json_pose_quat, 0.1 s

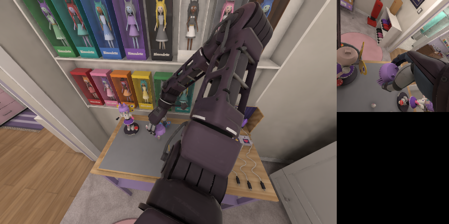R 246 -392 1067, 0 -1 -100, 43 90 0, 52, tips 13 7 104, 20 71 106, 5 71 105, -9 36 47, -18 35 42. Base. Head -68 43. Camera 81 -114 1495, 28 -66 -70, -93 -38 -1
{"arm": {"position": [0.246, -0.392, 1.067], "rotation": [0.001, 0.221, 0.975, -0.003], "gripper": 0.052, "thumb": [0.013, 0.007, 0.104], "index": [0.020, 0.071, 0.106], "middle": [0.005, 0.071, 0.105], "ring": [-0.009, 0.036, 0.047], "little": [-0.018, 0.035, 0.042]}, "base": [0.000, 0.000, 0.000], "head": [-1.184, 0.756]}

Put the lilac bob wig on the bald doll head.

{"arm": {"position": [0.220, -0.374, 1.083], "rotation": [-0.003, 0.065, 0.998, -0.004], "gripper": 0.037, "thumb": [0.014, 0.020, 0.103], "index": [0.019, 0.065, 0.105], "middle": [0.005, 0.063, 0.104], "ring": [-0.009, 0.036, 0.046]}}
